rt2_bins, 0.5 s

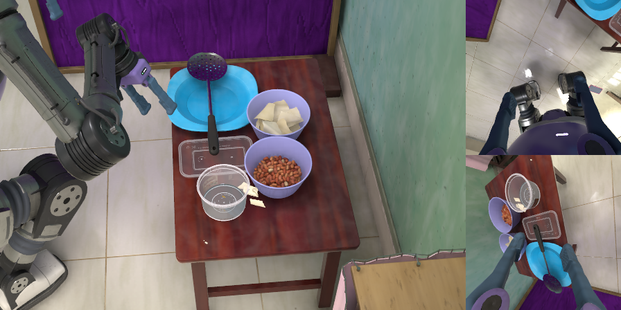R 322 -359 191, 22 -42 -88, -18 87 -46, 64. L 307 -27 314, 0 0 -100, 0 -100 0, 100. Camera -345 -1166 1271, 48 42 -77, 65 -76 -2

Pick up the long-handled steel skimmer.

0 147 119 91 67 109 163 124 128 128 128 128 128 128 0
